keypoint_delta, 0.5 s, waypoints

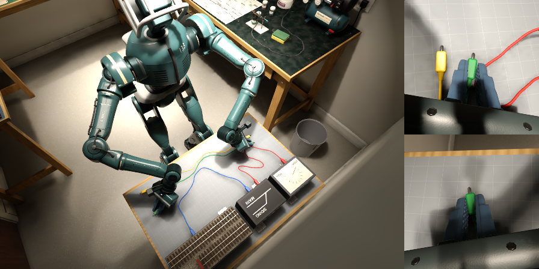R -220 1039 250, -41 76 -50, -77 0 63, 12. L 207 1036 571, 62 76 21, 32 0 -95, 12. Base. Camera 1057, -2 86 52, 100 3 0

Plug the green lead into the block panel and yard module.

R500474507512501497527501477 L490475500499501487513501466 B500500500
